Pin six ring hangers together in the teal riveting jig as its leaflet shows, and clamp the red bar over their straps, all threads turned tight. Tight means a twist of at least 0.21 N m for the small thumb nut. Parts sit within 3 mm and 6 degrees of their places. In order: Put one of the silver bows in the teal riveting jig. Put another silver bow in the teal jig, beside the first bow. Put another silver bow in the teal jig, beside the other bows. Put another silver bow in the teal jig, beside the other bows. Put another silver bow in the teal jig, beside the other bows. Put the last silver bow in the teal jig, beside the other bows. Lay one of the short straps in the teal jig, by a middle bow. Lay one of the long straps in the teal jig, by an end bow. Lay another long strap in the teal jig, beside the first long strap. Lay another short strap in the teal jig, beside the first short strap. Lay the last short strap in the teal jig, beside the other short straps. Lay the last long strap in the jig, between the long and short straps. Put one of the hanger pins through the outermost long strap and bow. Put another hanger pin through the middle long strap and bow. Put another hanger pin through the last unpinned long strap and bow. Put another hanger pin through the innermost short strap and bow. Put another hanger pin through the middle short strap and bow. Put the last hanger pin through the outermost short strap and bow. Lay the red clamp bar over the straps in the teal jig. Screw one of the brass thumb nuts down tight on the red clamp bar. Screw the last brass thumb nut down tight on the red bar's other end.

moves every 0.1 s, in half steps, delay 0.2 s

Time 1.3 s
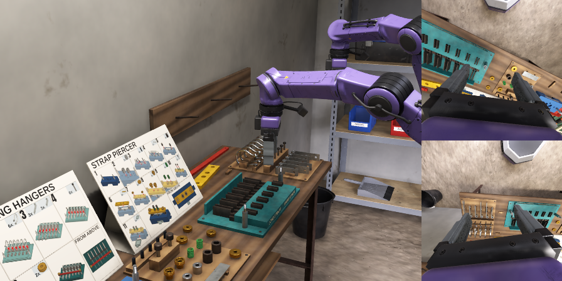C519 R615606681500600500478500402094e651545605 L543629581500600500478500402094e603570523

hold
B502500496
B509500487
B518500473
R497502503 L496502505 B526499458
B534498445
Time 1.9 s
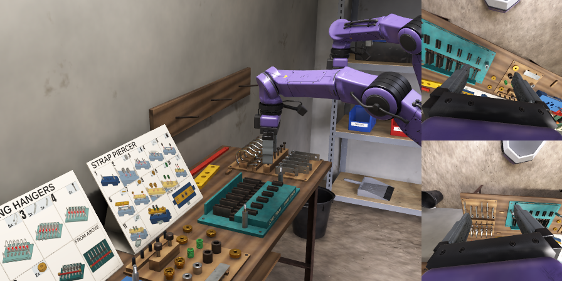C519 R617606683499600500475500403094e650545607 L541629586500600500475500403094e599570526

R500504506 B541498436
R503502505 L501500504 B546497430
B549497423
R502500501 L501500502 B552496419
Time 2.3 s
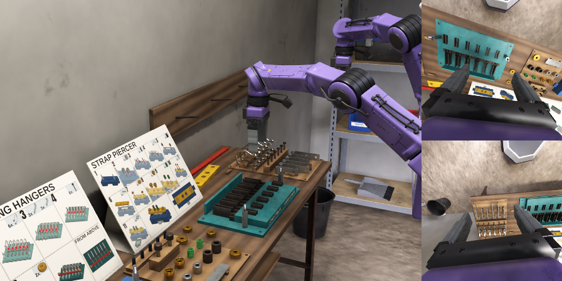C519 R625606698500600500459500409094e645545617 L534629616500600500459500409094e581570546

B552496420
B550496422
B547497428
B542497435
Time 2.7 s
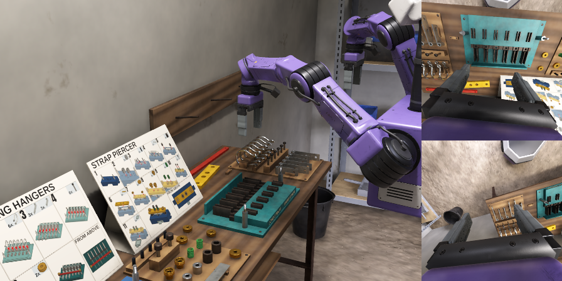C519 R641606715500600500439500421094e642545631 L534630656500600500439500421094e564570577

L501498496 B536498445
B528498457
R501498498 L499498496 B520499471
B510499484
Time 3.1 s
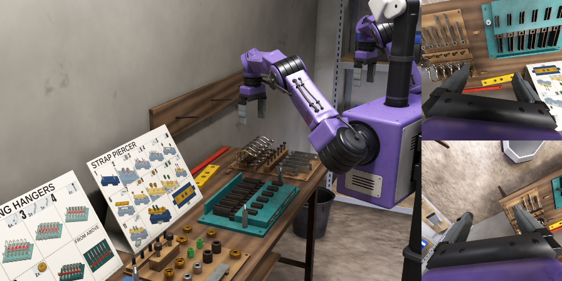C519 R654607725500600500427500432094e642545642 L539630684500600500427500431094e556570601

R497496495 L498496491 B503499499
B500499514
L500496494 B499499529
R494500498 L496500499 B499499544
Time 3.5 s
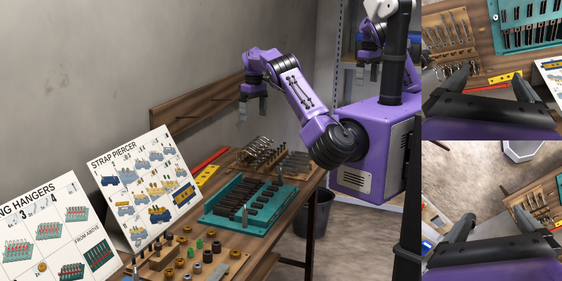C519 R654606726500600500426500433094e641545644 L539629686500600500426500432094e554570604

L494504500 B500499556
R494500500 B500499566
L497500497 B500499574
L499498496 B500499578
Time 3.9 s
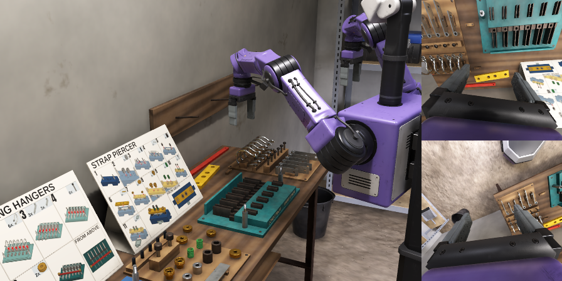C519 R632606727500600500437500422094e631545643 L523629670500600500437500422094e551570591

B501499579
B500499578
B500499574
R500500500 B500499566
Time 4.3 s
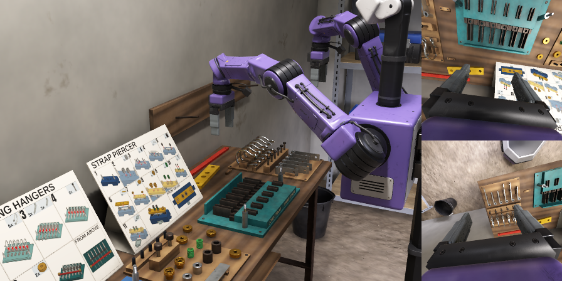C519 R599606722500600500456500410094e617545640 L506629642500600500456500410094e550570571

B501499555
R502500501 B501499543
L501500502 B501499530
R503500503 L501500504 B500499515
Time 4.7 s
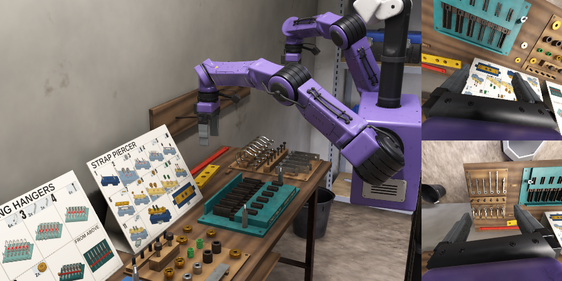C519 R576606714500600500471500404094e607545636 L497629620500600500471500404094e552570557

R505500504 L503500505
hold
hold
hold
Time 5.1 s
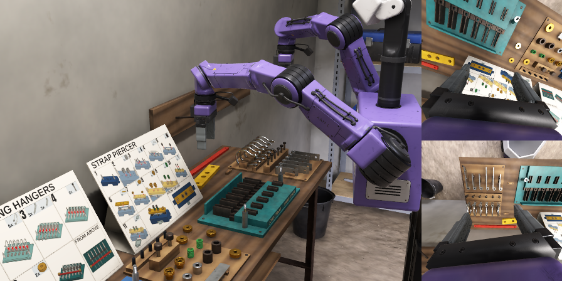C519 R573606712500600500473500404094e605545635 L496629617500600500473500404094e553570555

hold
hold
hold
hold
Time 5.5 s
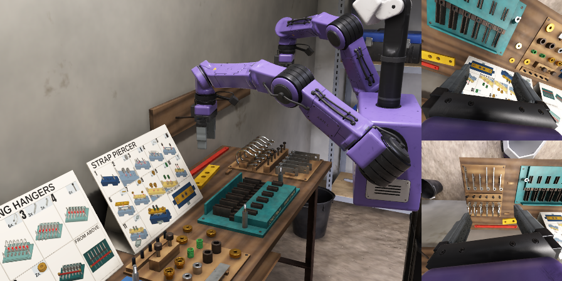C519 R573606712500600500473500404094e605545635 L496629617500600500473500404094e553570556

R487520502500502500460 L503500476 B500500500
R469540506500504500460 L505500447
R445570509500508500460 L507500406
R430590511500510500469 L510498382
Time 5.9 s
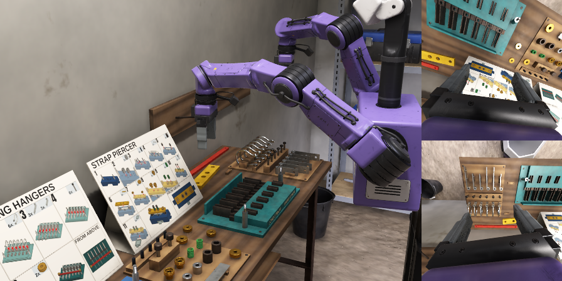C519 R571609713500600500472500404061e604546636 L496629614500600500473500404094e554567553

R419604514500512500500e434540533 L511498364
R414610514502512501500e430548534 L513498358
R414614516502512501500e429554535 L513500356
R414614516502512501500e434558539 L514500354
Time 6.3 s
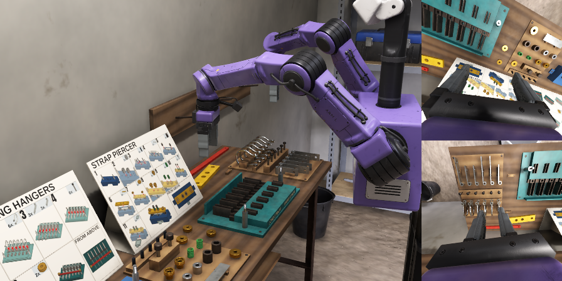C519 R559625715500600499466500406030e594551642 L498629593499600501473500404094e557556536

R414614514502512501500e438564542 L514500354
R414614514501512502500e439570543 L514500354
R416614515501512502500e443574544 L513500356
R423612515501512502500e448576543 L512500360
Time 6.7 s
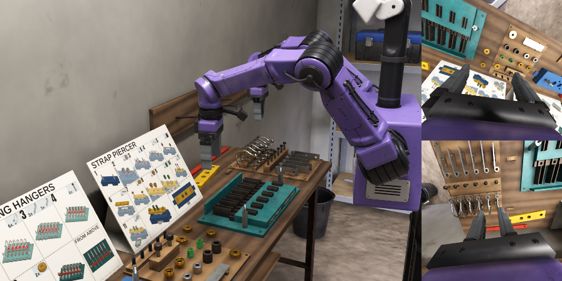C519 R544644718501600500460500408030e583562649 L500629569499600501473501404094e563551517

R438602511e456570535 L511498376
R458590507501506502500 L510500395
R478568504 L508500423
R491548502 L505500447e512506466
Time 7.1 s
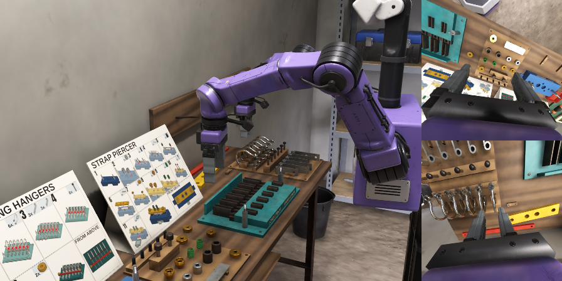C519 R533661720501600500455500411030e576574655 L502629548500600501473501404094e569550502

R498526501 L502498471
R500512500500500500500
hold
R500500500
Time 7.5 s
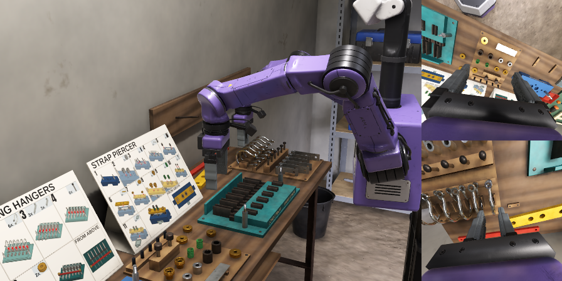C519 R532667720500600500454500411030e574577656 L503629541500600500473500404094e571551497

hold
hold
R503512497
R506526493
R505538491
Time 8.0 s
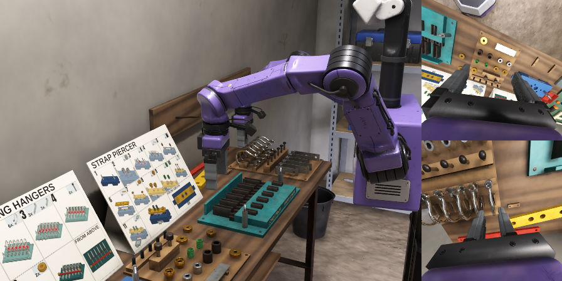C519 R532668720500600500454500411030e574577656 L503629541500600500473500404094e571551498

R504542495
R501536498
R502526501
R500514500
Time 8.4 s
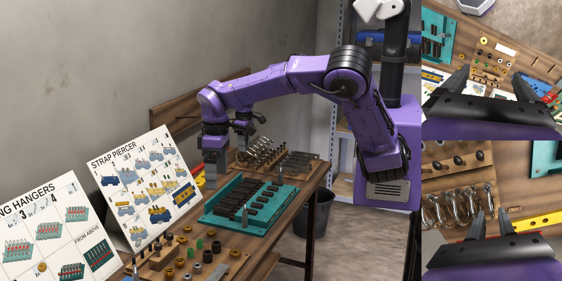C519 R533674719500600500454500411030e573579657 L503629541500600500473500404094e571551498

hold
hold
R500500500500500500476
hold
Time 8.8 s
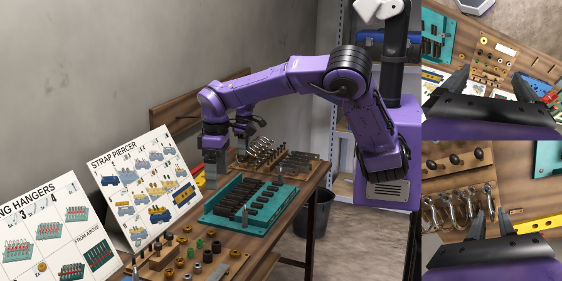C519 R533676719500600500454500411030e572580657 L503629541500600500473500404094e571551498

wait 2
R500496500
R500476500500500500497
R500452500e508478488
R500422500e515464484
